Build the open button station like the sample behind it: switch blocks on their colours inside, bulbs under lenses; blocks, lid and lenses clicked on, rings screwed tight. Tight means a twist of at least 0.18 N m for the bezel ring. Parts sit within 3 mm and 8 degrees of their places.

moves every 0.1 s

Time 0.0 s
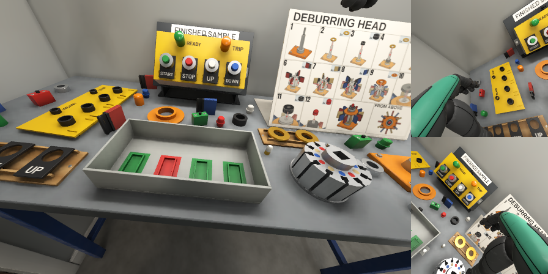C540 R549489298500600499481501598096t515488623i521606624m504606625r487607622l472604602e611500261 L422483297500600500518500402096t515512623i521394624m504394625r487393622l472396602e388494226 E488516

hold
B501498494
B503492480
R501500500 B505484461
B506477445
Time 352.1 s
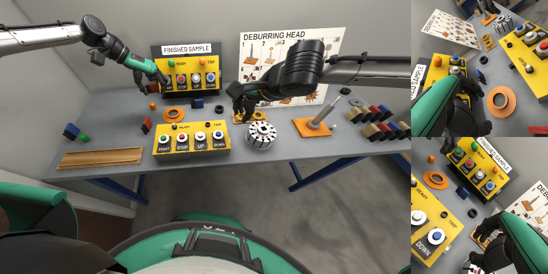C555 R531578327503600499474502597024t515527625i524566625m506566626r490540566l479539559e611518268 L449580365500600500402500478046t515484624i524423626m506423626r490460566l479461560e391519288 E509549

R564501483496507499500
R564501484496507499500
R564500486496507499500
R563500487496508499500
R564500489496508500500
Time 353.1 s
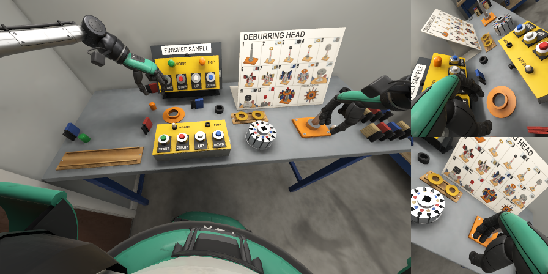C555 R595579316501599486500514599024t515527625i524566625m506566626r490540566l479539559e628528221 L449580365500600500403500478046t515484624i524423626m506423626r490460566l479461560e391519288 E509549

R563506508497508500500
R562510513497507500500
R557516521497507500500
R552520529498506500500
R542525538498506500500e499495540
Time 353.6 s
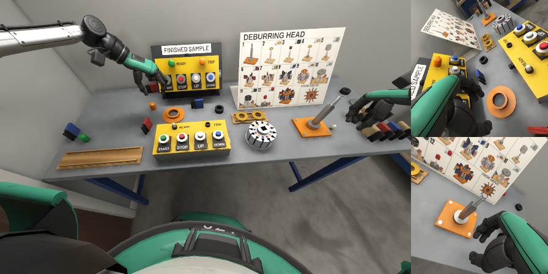C555 R624586325498598481512519597024t515527625i524566625m506566626r490540566l479539559e628529224 L449580365500600500403500478046t515484624i524423626m506423626r490460566l479461560e391519288 E509549

R532528544499505500500e495495548
R521529543499504500500e492495549
R511529536499503500500
R504525524
R500521512501501499500
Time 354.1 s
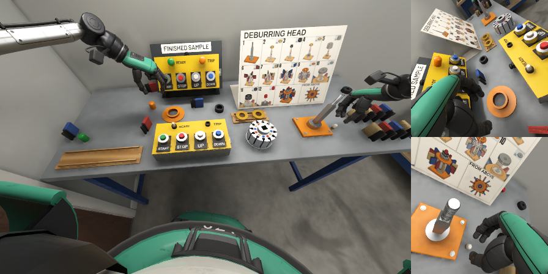C555 R632599340496598479517522596024t515527625i524566625m506566626r490540566l479539559e624527245 L449580365500600500403500478046t515484624i524423626m506423626r490460566l479461560e391519287 E509549

R499513503
hold
hold
hold
hold
hold
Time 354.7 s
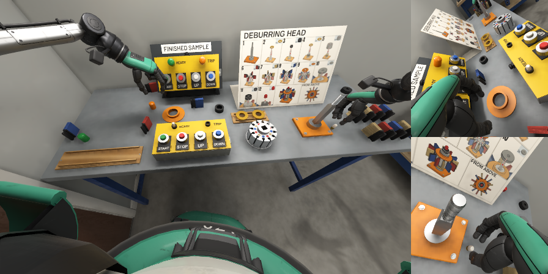C555 R632601341496598480517521596024t515527625i524566625m506566626r490540566l479539559e624528246 L449580365500600500403500478046t515484624i524423626m506423626r490460566l479461560e391519288 E509549

R501508497500501500500
R503516495
R502520495
R501516499
R500510500
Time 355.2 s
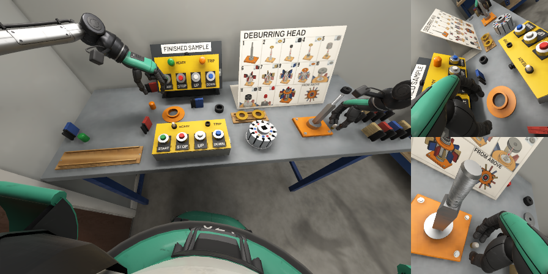C555 R633609340496598480518521596024t515527625i524566625m506566626r490540566l479539559e624530246 L449580365500600500403500478046t515484624i524423626m506423626r490460566l479461560e391519288 E509549

R500504500
hold
hold
hold
Rt500506500i500495500m500495500
hold
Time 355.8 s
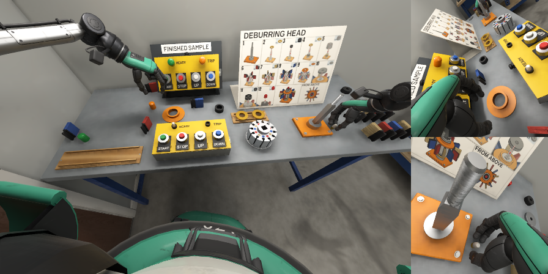C555 R633609340496598480518521596019t515530625i524564626m506564626r490540566l479539559e624530247 L449580365500600500403500478046t515484624i524423626m506423626r490460566l479461560e391519288 E509549

Ri500495500m501495500
Rt500505500i500494500m501494500
Rt500505500i500495500m500494500
Rt500505500i500494500m500494500
Rt500505500i500494500m500494500
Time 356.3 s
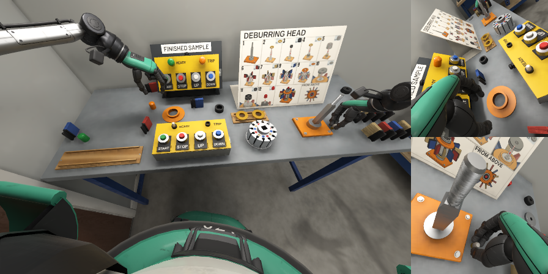C555 R633609340496598480518521596006t515536625i524557626m506557626r490540566l479539559e624530247 L449580365500600500403500478046t515484624i524423626m506423626r490460566l479461560e391519288 E509549

Rt500502499i499498499m500498499
Rt500507498i499498499m500497498r500500499l500500499
Rt501512496i498497498m499496497r500500497l500500497
Rt501514495i499495498m499495497
Rt501512496m499494497r500500497
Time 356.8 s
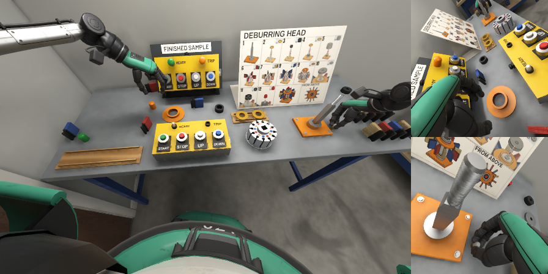C555 R633609340496598480518521596003t516538624i524556626m506556625r490540563l479539557e624530247 L449580365500600500403500478046t515484624i524423626m506423626r490460566l479461560e391519288 E509549

R500493498i499493497m500493497r500500497l501501498
R500483495i498492497l501501498
R497472485r500500497l501501498
R491465470i498493498r500500497l500500498
R483463459
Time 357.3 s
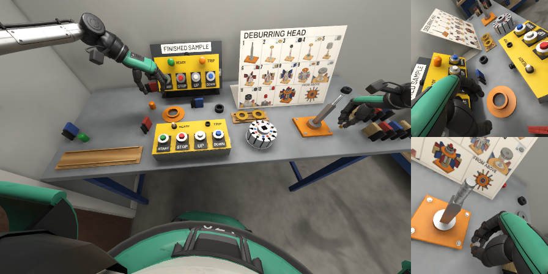C555 R630598332496598480518520596002t516538624i524556626m506555626r490540559l479540554e626528238 L449580365500600500403500478046t515484624i524423626m506423626r490460566l479461560e391519287 E509549

R473465455r500501497l500500498
R462470459
R452476466
R444481476t500511496r499501499l500501499
R439486484
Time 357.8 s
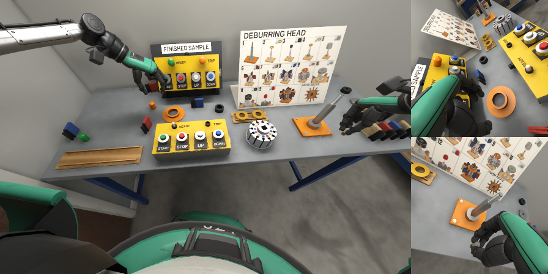C555 R608585316496598481518520596002t516538624i524556626m506555625r490541557l479541552e628529220 L449580365500600500403500478046t515484624i524423626m506423626r490460566l479461560e391519288 E509549

R436490491
R434494497r500502499l500501499
R434497502e499489536
R435499506e496484544
R435499508
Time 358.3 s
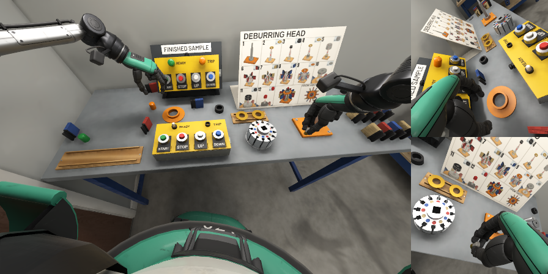C555 R576583316496598480518520596002t516538624i524556626m506555625r490543556l478542551e627525232 L449580365500600500403500478046t515484624i524423626m506423626r490460566l479461560e391519288 E509549

R435500510
R435500512
R436500514
R437500515e467488558
R437499516e462489555
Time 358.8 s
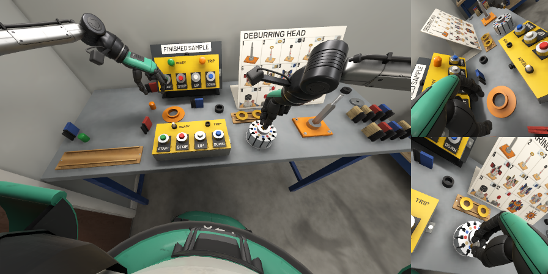C555 R544583323497598480518521596002t516538624i524556626m506555625r490543556l478542551e616519261 L449580365500600500403500478046t515484624i524423626m506423626r490460566l479461560e391519288 E509549

R437499517e456491552
R437500518e454496547
R438501519500499501500e450497542
R439503519e447500537
R444505518e450503530
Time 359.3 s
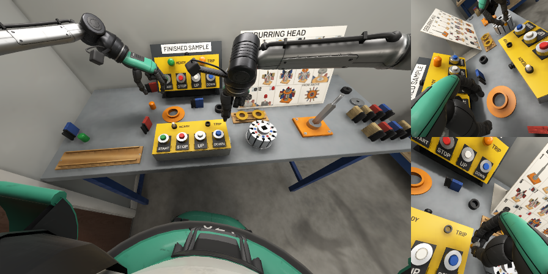C555 R514584332496598479518521596002t516538624i524556626m506555625r490543556l478542551e592516284 L449580365500600500403500478046t515484624i524423626m506423626r490460566l479461560e391519288 E509549

R451509516e453507524
R465514512
R482517507
R495515503
R501508500
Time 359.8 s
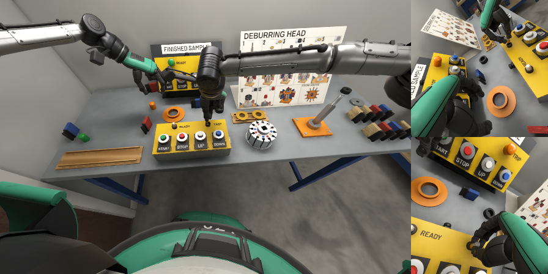C555 R501591337496598480518521596002t516538624i524556626m506555625r490543556l478542551e577521292 L449580365500600500403500478046t515484624i524423626m506423626r490460566l479461560e391519288 E509549

R501502499
hold
R500500500
R501500500500500501500
R503503500500500509500
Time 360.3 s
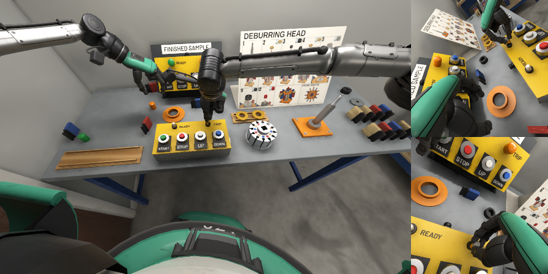C555 R502591337495598480517521596002t516538624i524556626m506555625r490543556l478542551e578521292 L449580365500600500403500478046t515484624i524423626m506423626r490460566l479461560e391519288 E509549

R504506499501500517500
R504508498501501515500
R502507499
R499507500t499510497m500495498
R499508500
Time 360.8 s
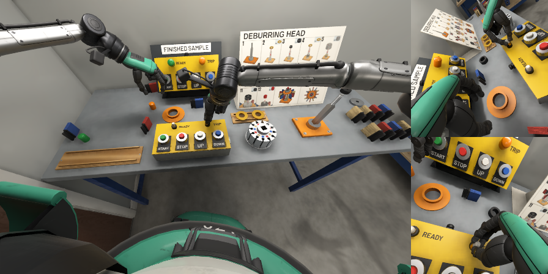C555 R502594337479596481515522596002t515538624i524555626m506555625r490543556l478542551e586526289 L449580365500600500403500478046t515484624i524423626m506423626r490460566l479461560e391519288 E509549

hold
hold
hold
R500500498e500496500
R499494498e500493500
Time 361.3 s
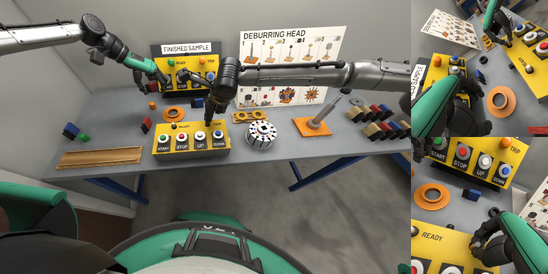C555 R502593337479596481515522596002t515537624i524555625m507555625r490543556l478542551e586526289 L449580365500600500403500478046t515484624i524423626m506423626r490460566l479461560e391519288 E509549

R499494499
Rt501512497
hold
hold
hold
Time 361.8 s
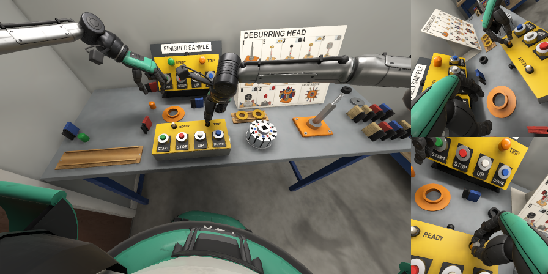C555 R502592336479596481515522596002t515538625i524555626m507555626r490543556l478542551e586524289 L449579365500600500403500478046t515484624i524423626m506423626r490460566l479461560e391519288 E509549

R500501498502500498500
R499502498504500496500
R499501498
R499500499
hold
hold
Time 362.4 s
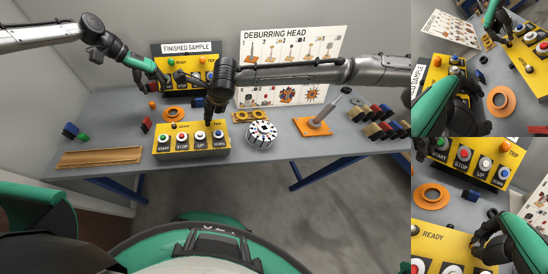C555 R502592336483597484515518597002t515538625i524555626m507555626r490543556l478542551e585523289 L449580365500600500403500478046t515484624i524423626m506423626r490460566l479461560e391519288 E509549

R501500500501500502500
R501500500501500504500
hold
hold
R500501501500500501500
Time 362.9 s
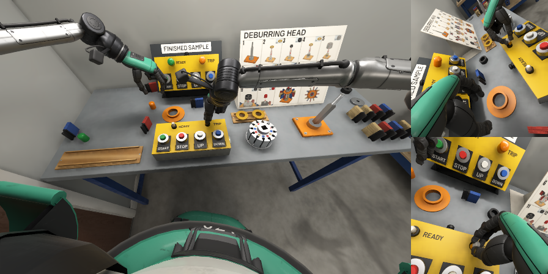C555 R502593336479597485515518597002t515538625i524555626m507555626r490543556l478542551e586524288 L449580365500600500403500478046t515484624i524423626m506423626r490460566l479461560e391519288 E509549

R500502501500500502500
R500504501
R500505500
R500507499
R500509499
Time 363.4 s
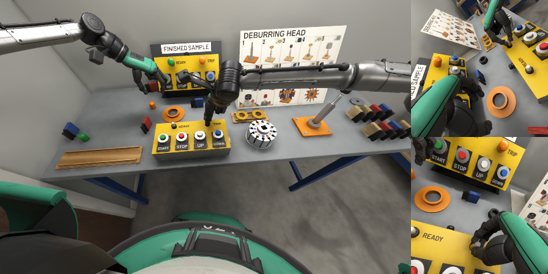C555 R502593337477596486514518597002t515537625i524555625m507555625r490543556l478542551e587525288 L449579365500600500403500478046t515484624i524423626m506423626r490460566l479461560e391519288 E509549

hold
hold
R499507499t502512496
hold
hold
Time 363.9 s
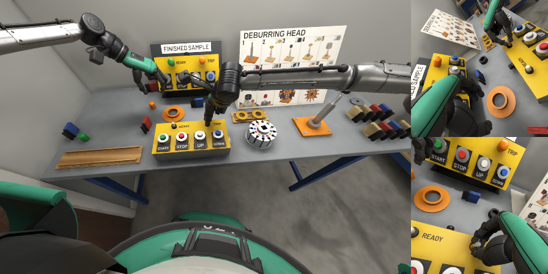C555 R502594337477596486514518597002t515537625i524554625m507554625r490543556l478542551e587526288 L449580365500600500403500478046t515484624i524423626m506423626r490460566l479461560e391519288 E509549

R499501499
R499496499
R499496499
hold
R500498499
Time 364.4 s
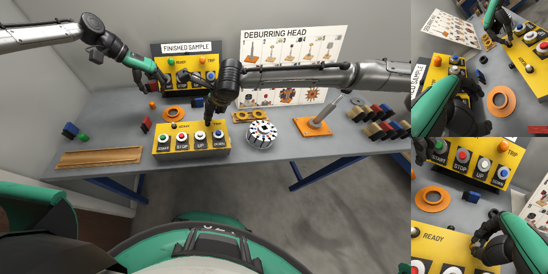C555 R502593336478596485514518597002t515537625i524555626m507554625r490543556l478542551e587525288 L449580365500600500403500478046t515484624i524423626m506423626r490460566l479461560e391519287 E509549

hold
hold
R501500500502500506500
R502500499503500510500
R503500499503500509500e514504492
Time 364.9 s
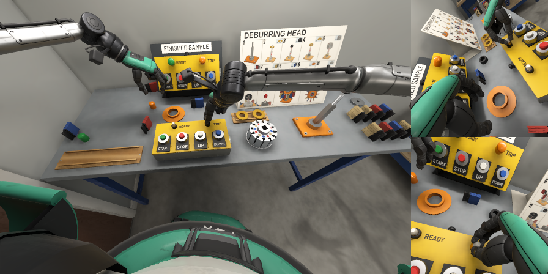C555 R502593336471595487513517598002t515537625i524555626m507554625r490543556l478542551e591527286 L449580365500600500403500478046t515484624i524423626m506423626r490460566l479461560e391519287 E509549

hold
hold
hold
hold
hold
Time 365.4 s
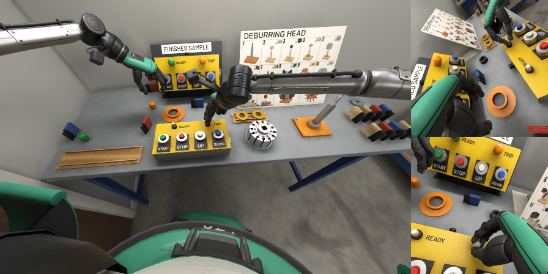C555 R502593336468594488512516598002t515537625i524555626m507554625r490543556l478542551e592527285 L449580365500600500403500478046t515484624i524423626m506423626r490460566l479461560e391519288 E509549

R499500500498500494500
R498500500497500488500m499497499
R497499500498499489500
hold
Rt502511496i499494498m500497499
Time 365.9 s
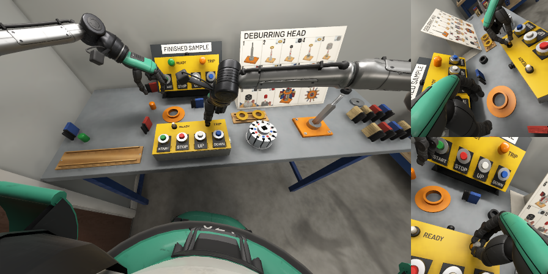C555 R502593336480597486514517598002t515537625i524555626m506555626r490543556l478542551e587524288 L449580365500600500403500478046t515484624i524423626m506423626r490460566l479461560e391519288 E509549

Rt501509497i499495498m500498499
hold
R500501499500500498500
R499502499500500495500
R499503499500500494500
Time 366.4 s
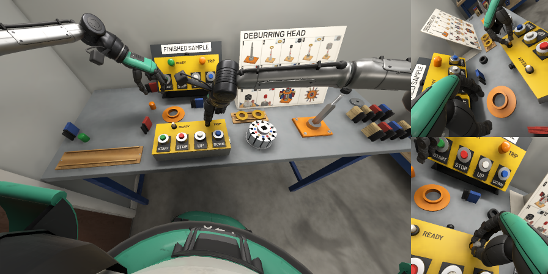C555 R502593336482597486514517598002t515538625i524555626m506555626r490543556l478542551e585524289 L449580365500600500403500478046t515484624i524423626m506423626r490460566l479461560e391519288 E509549

R499505499
R500506499
R500508500t502510497i498494498m500497499
R500509500
Rt502512496i498493497m500496498
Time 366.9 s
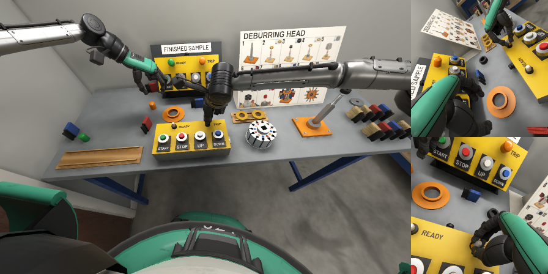C555 R501595337485598486515516598002t515538624i524555625m506555625r490543556l478542551e583524290 L449580365500600500403500478046t515484624i524423626m506423626r490460566l479461560e391519288 E509549

hold
Rm500496499
Rm500497499
R500505499
R500501500
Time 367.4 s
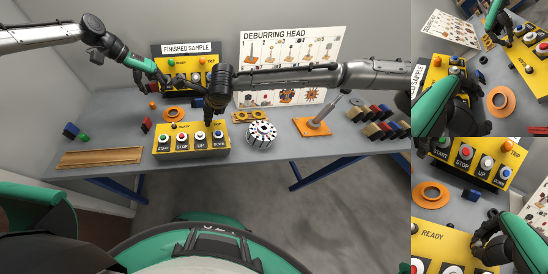C555 R501595336485598486515516598002t515538624i524555625m506555625r490543556l478542551e583525290 L449580365500600500403500478046t515484624i524423626m506423626r490460566l479461560e391519288 E509549

R500497500501500499500
R499496500505500496500
R498496499510500492500t502509497i498493498
R498497497513500489500t501508497i499494498m500498499e484487505
R498499496514500488500
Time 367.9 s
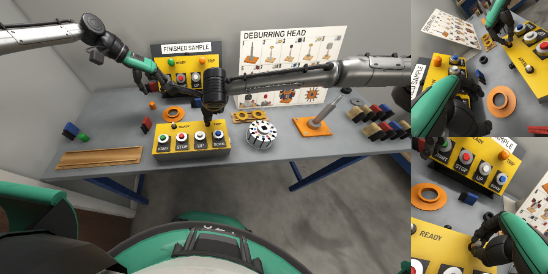C555 R501593336494600497516504599002t515538624i524556626m506555626r490543556l478542551e580522291 L449580365500600500403500478046t515484624i524423626m506423626r490460566l479461560e391519288 E509549

R498500497514500488500t501508498
R498502498512500489500m500497499
R499501499508500493500
hold
hold
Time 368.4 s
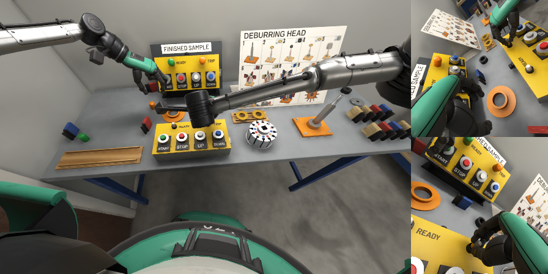C555 R501593336509599514515485598002t515538625i525555625m506555626r490543556l478542551e573519293 L449580365500600500403500478046t515484624i524423626m506423626r490460566l479461560e391519288 E509549

hold
R500500499
R500501499
R500502499
R501504500
R500504500
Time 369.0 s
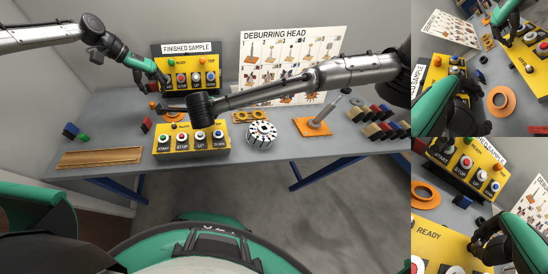C555 R501594336509599514515485598002t515538625i525555625m506555626r490543556l478542551e573520293 L449580365500600500403500478046t515484624i524423626m506423626r490460566l479461560e391519288 E509549

R500504500
R500503499
hold
hold
hold
Rt501504499i499497499m500498499 L497491502500496500500t500499500i499502500m501502500
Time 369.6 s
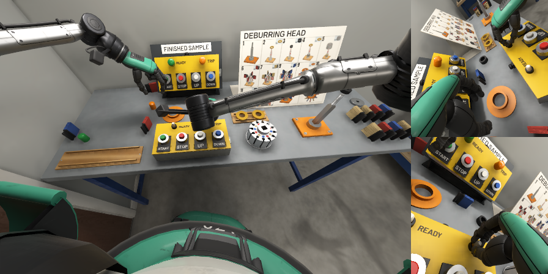C555 R501595336509599514515485598002t515538625i525555625m506556626r490543556l478542551e573521293 L449580365500600500403500478046t515484624i524423626m506423626r490460566l479461560e391519288 E509549

Rt499500500i500499500m500499500 L493483506500491500500t500489499i499506499m500506498r500500499l500500499
Rt500499500i500501500m500501500 L484484513500478500500t500498500i500503500m500503500r500500501l501500500
Rt500498500i500502500m500502500 L477493519500465500500t500491499i500505499m500505499r500499500
R500500500t500498500i500503500m500503500 L473504521500456500500t500503500i500499500m500499500r500500501l500500501
R500498500t500497500i500503500m500504500 L475512520501455501500e491503490
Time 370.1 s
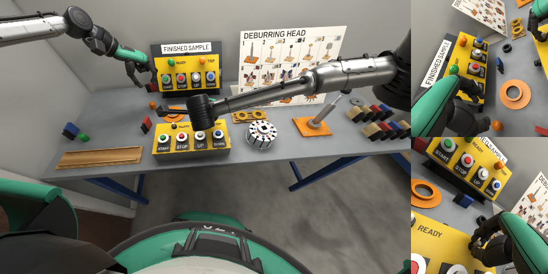C555 R502596336509599513515485598006t515536625i525558626m506557626r490543556l478542551e573521293 L441576372500600499421500439033t515476624i524428625m506428625r490460566l479461560e387517283 E509549

R500488500t500491500i499508500m500509500r500499504l500499503 L481527515501460501500e494508495
R501474501i499508500m500509500 L488541510501467500500e498513498
R508459503499500500500m500506500r500498507l501498506e511479493 L495547504501480500500
R517450507498500501500l500499503e521475488 L498545501
R531450513497500502500r500500503l500500503e535476482 L500534499
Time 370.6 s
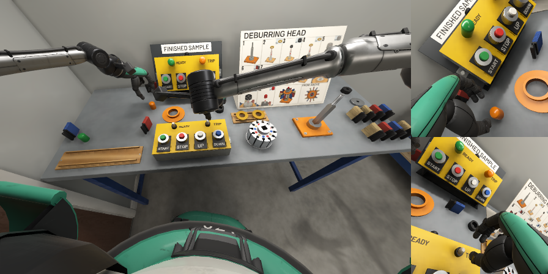C555 R505581337509599512515486598024t515527625i524566626m506567626r490541562l478540556e578513290 L435594377500600500457500410039t515480624i523426625m506426625r490460566l478461560e387522283 E509549

R543458518497500502500r500500502l500500502e541484478 L500525499
R553469522497500502500r500500502e543491475 L501512499
R557477524496500503500e543497473
R559485526496500503500r500500502l500500501e539504474
R560488527496500503500r500499501e534506475
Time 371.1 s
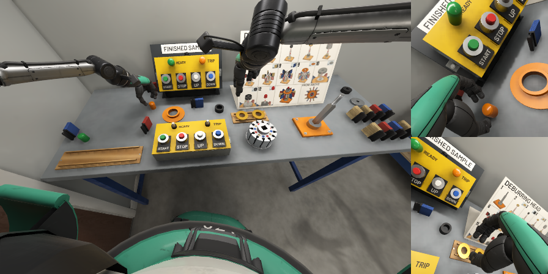C555 R529566347504600506515493599024t515527625i524567626m506567626r490541565l478540558e598509278 L435600376500600500457500410039t515480624i523426625m506426625r490460566l478461560e387523284 E509549

R560495526496499502500e529508477 L500500500
R559497525497499502500l501499501e523507480
R553499522498500501500
R545499519498500501500
R533500514
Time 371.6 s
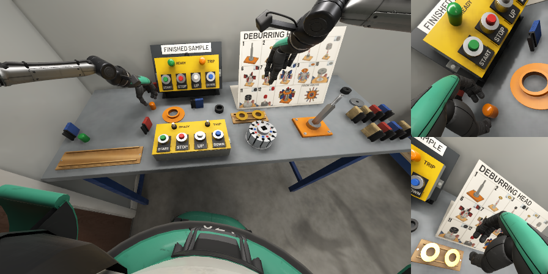C555 R557565359500600500515500599024t515527625i524567626m506567626r490540566l479539559e609513269 L435600376500600500457500410039t515480624i523426625m506426625r490460566l478461560e387524284 E509549

R523499510
R512499505
hold
R500500500500500500500
hold
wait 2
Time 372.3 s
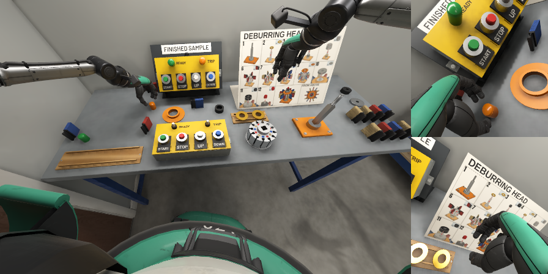C555 R563565362500600500514500599024t515527625i524567626m506567626r490540566l479539559e610514268 L435600376500600500457500410039t515480624i523426625m506426625r490460566l478461560e387524284 E509549

L501507500
L501514499e501508502
L501518499499500500500e501512502
L500515500e501511502
L500508500
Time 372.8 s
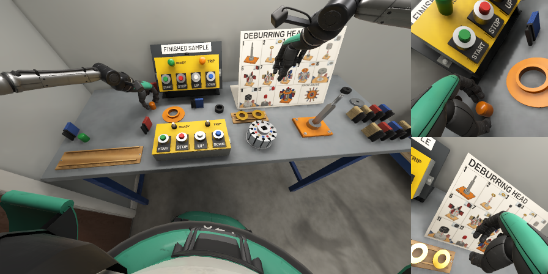C555 R563565361500600500514500599024t515527625i524567626m506567626r490540566l479539559e610514268 L435607376500600499457499410039t515480624i523426625m506426625r490460566l478461560e388527285 E509549

hold
hold
hold
hold
Lt500495500i500505500m500505500
Lt500489500i500511500m500510500
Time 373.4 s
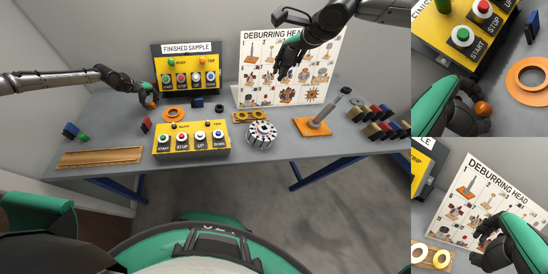C555 R563565361500600500514500599024t515527625i524567626m506567626r490540566l479539559e610514268 L435607376500600499457499410035t515478624i523428625m506428625r490460566l478461560e388527285 E509549

Lt500495500i500505500m500505500
Lt500495500r500500499l501500499
Lt500501500i500502500m500501500r500499500
Lt500497500i500504500m500504500
Lt500497500
Lt500499500i500501500m501500500
